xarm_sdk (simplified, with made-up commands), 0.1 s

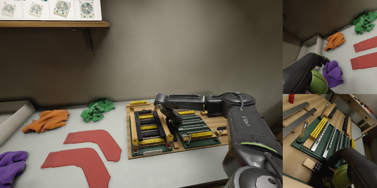R 412 -444 54, 3 6 -100, -46 -89 -7, 28, tips 15 25 124, 23 69 125, 6 69 125, -10 40 66, -21 39 60. L 473 290 263, 0 0 -100, -100 0 0, 96, tips 15 12 123, 21 -106 124, 4 -106 125, -13 -107 122, -28 -104 102. Base. Camera 100 -45 591, 73 -42 -54, -50 -87 0
right.set_servo_cartesian([412.1, -443.7, 54.5, -175.8, 0.0, -27.2])
right.set_gripper_position(251)
right.move_thumb(15.1, 25.3, 124.4)
right.move_index(23.2, 68.5, 125.4)
right.move_middle(6.4, 68.7, 124.8)
right.move_ring(-9.8, 40.4, 65.9)
right.move_little(-21.1, 39.2, 59.7)
left.set_servo_cartesian([472.6, 289.6, 263.0, 179.9, 0.0, -89.9])
left.set_gripper_position(850)
left.move_thumb(15.1, 12.0, 123.1)
left.move_index(21.1, -105.7, 124.2)
left.move_middle(4.0, -106.2, 125.3)
left.move_ring(-12.5, -106.9, 121.5)
left.move_little(-28.1, -104.4, 102.2)
base.move(0.0, 0.0, 0.0)

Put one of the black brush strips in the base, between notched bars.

right.set_servo_cartesian([412.1, -443.7, 54.2, -175.8, 0.0, -27.2])
right.set_gripper_position(174)
right.move_thumb(15.1, 30.3, 124.4)
right.move_index(23.2, 63.5, 125.4)
right.move_middle(6.4, 64.7, 124.8)
right.move_ring(-9.8, 40.5, 66.1)
right.move_little(-20.8, 39.2, 59.7)
left.set_servo_cartesian([472.5, 289.4, 263.0, 179.9, 0.0, -89.9])
base.move(0.0, -0.1, 0.0)
